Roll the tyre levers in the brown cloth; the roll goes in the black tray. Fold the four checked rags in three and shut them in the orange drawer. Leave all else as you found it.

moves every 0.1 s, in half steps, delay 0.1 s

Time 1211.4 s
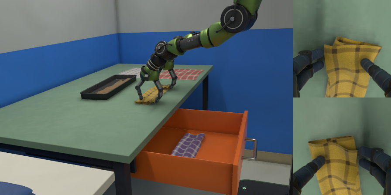C516 R520590631494600503589507455055t500463646i512535646m488536647e618502607 L497589572493600502405493529061t500540645i512461646m488462647e582502517

L502502499
hold
Lm500499500
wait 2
R500502500m500501500
L502502499
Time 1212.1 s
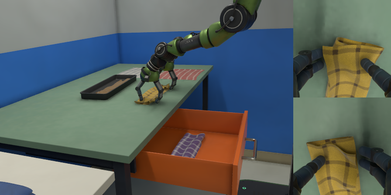C516 R520591631494600503589507455055t500463646i512535646m488536647e618502607 L497590572494600502405493529061t500540645i512461646m488462647e581502517

hold
R502504499 Lm500498500
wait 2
Rt500504499i500496500m500496500 Lt500496500i500504500m500503500
Rt500505499i500495500m500495500 Lt500495500i500505500m500505500
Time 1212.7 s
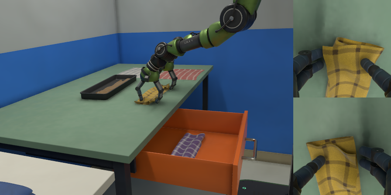C516 R520591631494600503589507455055t500463646i512536646m488536646e618502607 L497590572494600502405493529061t500540645i512461646m488461646e581502517

R500504500t500505500 L500502500t500495500
Rt500504500i500495500m500495500 Lt500495500i500505500m500505500
Rt500504500i500496500m500496500 Lt500495500i500505500m500505500
Rt500504500i500496500m500496500 L499504498t500495500i500505500m500505500
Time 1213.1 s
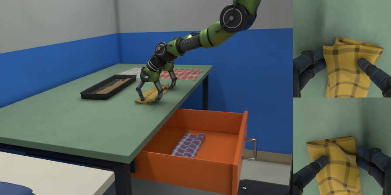C516 R520591631494600503589507455046t500469645i512532646m488532646e617502607 L497590572494600502405493529051t500534645i512466646m488466646e581502518

Rt500504500i500496500m500496500 Lt500495500i500505500m500505500
Rt500504500i500496500m500496500 Lt500495500i500505500m500504500
Rt500504500i500496500m500496500 Lt500495500m500504500
R502504499t500504500i500496500m500496500 Lt500495500i500504500m500504500
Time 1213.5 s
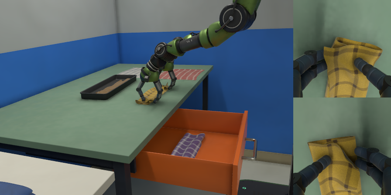C516 R520591631494600503589507455037t500474645i512528646m488529646e617502607 L497591572494600502405493529040t500528645i512471646m488470646e581502518

Rt500504500i500496500m500496500 Lt500495500i500504500m500504500
R502506499t500504500i500496500m500496500 Lt500495500i500504500m500504500
Rt500504501i500496501m500496501 Lt500495500i500504500m500504500
Rt500504501i500496501m500496501 Lt500495500i500504500m500504500
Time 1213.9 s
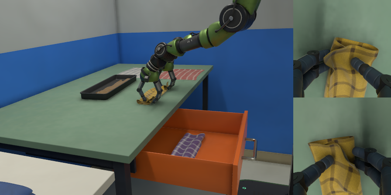C516 R520591631494600503589507455028t500479645i512524646m488525646e617502607 L497591572494600502405493529030t500521646i512475646m488474646e581502518

Rt500505500i500496500 Lt500495500i500504501m500504501
Rt500506499i500495500m500495500 L502504499t500495500i500504501m500504501
R503504501t500506500i500495500m500495500 Lt500495500i500504500m500504500
Rt500505500i500495500m500495500 Lt500495500i500506500m500505500
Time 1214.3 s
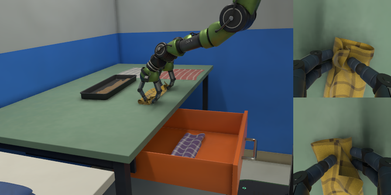C516 R520591631494600503589507455020t500484645i512520646m488522646e617502607 L497590572493600502405493529022t500516646i512478647m488477647e581502518

R503506501t500505500i500495500m500495500 Lt500494500m500505500
Rt500506500i500495500m500495500 Lt500494500i500505500m500505500
Rt500506500i500495500m500495500 L501502497t500494500i500506500m500505500
Rt500501500i500495500m500495500 L503504497t500493499i500506500m500505500
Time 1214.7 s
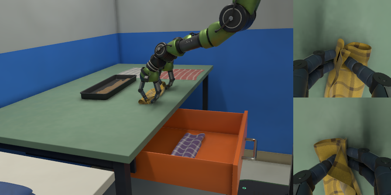C516 R519591631493600503589508455009t500489646i512515647m488516647e617502607 L497591572493600502405493529013t500512646i512482647m488481647e581502518

Ri500494500m500495500 Lt500498499i500506500m500506500
Ri500494500m500495500 Li500507499m500506499
Ri500494500m500494500 Li500507499m500507499
Rt500501499i500493499m500494499 Li500507499m500507499
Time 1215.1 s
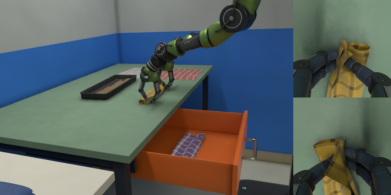C516 R520591631493600503589508455007t500488646i512511647m488512647e617502607 L497590572493600502405493529008t500511646i512487647m488484647e581502518

Ri500493499m500493499 Li500507499
Ri500493499m500493499 Li500507499m500507499
Rt500501499i500498499 Lt500498499i500507499m500507499
Rm500493499 Li500508499m500507499
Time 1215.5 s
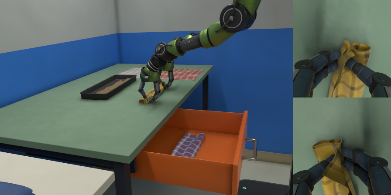C516 R520591631493600503589508455004t500486646i512507648m488507647e617502607 L497590572493600502405493529006t500512646i512490648m488487647e581502518

Ri500498499m500495499 Li500508499m500507499
Rt500507498i500494498m500495498 Lt500497499i500503499m500508499
Rt500512496i500490497m500492496 Lt500497499m500508499
Rt500515494i500488495m500489495 Lm500508499
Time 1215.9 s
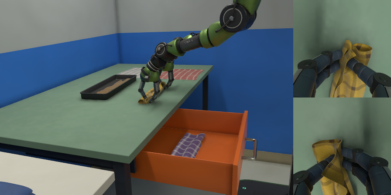C516 R520591631493600503589508455004t500485646i512507647m488506647e617502607 L497590572493600502405493529005t500514647i512493648m488491648e581502518

Rm500489495 Lt500494497i500507497m500505497
L501506497500500500500t500489496i500511496m500509496
L501504497t500484493i500514494m500512494
Lt500484493
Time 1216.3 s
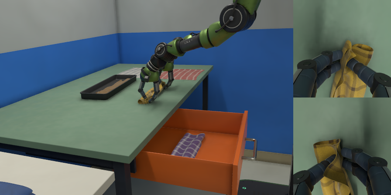C516 R520591631493600503589508455002t500487645i512506647m488505647e617502607 L497591572493600502405493529004t500514646i512494648m488492648e581502518

Li500513494
R504508500 L501504497
hold
R503506501 L499506498
hold
L499504498
